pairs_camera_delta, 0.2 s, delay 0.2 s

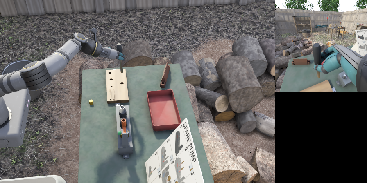R -80 -161 1570, 44 12 89, 82 35 -45, 16, tips 13 22 104, 19 51 106, 6 51 105. Base. Camera 1194, -1 -73 -68

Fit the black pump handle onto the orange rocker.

position x=+4 y=+51 z=-108 rotation rx=-1.9 ry=+6.7 rz=+4.3 grip=-15 thumb thumb_x=+1 thumb_y=+16 thumb_z=-5 index index_x=-1 index_y=-8 index_z=-3 middle middle_x=-1 middle_y=-8 middle_z=-3
